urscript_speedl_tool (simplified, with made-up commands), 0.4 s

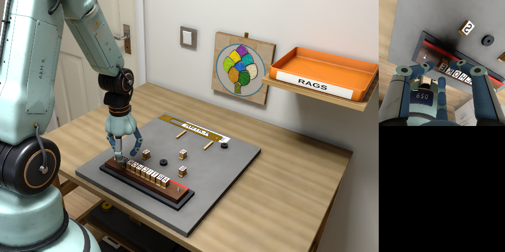R -180 648 860, 2 100 -2, 83 -3 -56, 36, tips 0 -26 146, 22 13 146, -23 13 146. Base. Camera 739, 2 53 85, 100 -4 0

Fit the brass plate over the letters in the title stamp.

speedl(in_tool([0.000, 0.000, -0.008, 0.00, 0.00, 0.00]), a=5)
rq_move(175)
set_thumb([0.000, -0.025, 0.006])
set_index([0.019, 0.013, 0.006])
set_middle([-0.019, 0.012, 0.006])
set_base([0.000, 0.000, 0.000])
